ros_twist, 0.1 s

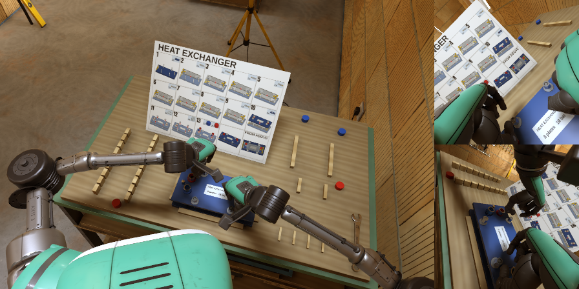R 409 -59 96, 2 1 -100, 73 69 2, 11, tips 18 28 106, 17 65 108, 7 44 68, -10 41 60, -22 40 54. L 498 50 105, 5 0 -100, -97 24 -5, 11, tips 17 -28 106, 17 -65 108, 6 -43 69, -10 -41 60, -21 -39 54. Base. Camera 14 -89 907, 58 13 -81, 26 -96 4

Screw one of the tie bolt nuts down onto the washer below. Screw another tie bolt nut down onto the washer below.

right_twist: {linear: {x: 0.007, y: -0.012, z: -0.012}, angular: {x: 0.02, y: 0.02, z: 0.69}}
right_gripper: {position: 0.011}
right_thumb: {thumb_x: 0.000, thumb_y: 0.000, thumb_z: 0.000}
right_index: {index_x: 0.000, index_y: 0.000, index_z: 0.000}
right_middle: {middle_x: 0.000, middle_y: 0.001, middle_z: 0.010}
right_ring: {ring_x: 0.000, ring_y: 0.000, ring_z: 0.000}
right_little: {little_x: -0.009, little_y: 0.008, little_z: 0.000}
left_twist: {linear: {x: 0.000, y: -0.012, z: 0.018}, angular: {x: 0.01, y: 0.01, z: -1.86}}
left_gripper: {position: 0.011}
left_thumb: {thumb_x: 0.000, thumb_y: 0.000, thumb_z: 0.000}
left_index: {index_x: 0.000, index_y: 0.000, index_z: 0.000}
left_middle: {middle_x: 0.000, middle_y: 0.000, middle_z: 0.000}
left_ring: {ring_x: -0.010, ring_y: -0.005, ring_z: 0.021}
left_little: {little_x: 0.000, little_y: 0.000, little_z: 0.000}
cmd_vel: {linear: {x: 0.000, y: 0.000}, angular: {z: 0.00}}
